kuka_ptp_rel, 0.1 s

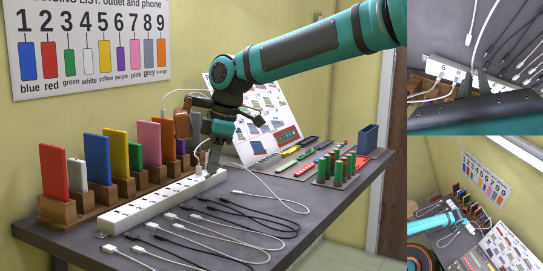R joints -3 -2 110 10 64 -52, 649 62 70, 13 16 -98, -78 63 0, 15. Base. Camera -55 753 384, 71 -67 -23, -69 -73 -1

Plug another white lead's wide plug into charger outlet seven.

PTP_REL {A1 -1.24, A2 0.92, A3 -1.21, A4 -3.11, A5 2.52, A6 -1.28}
GRIP(0.0)
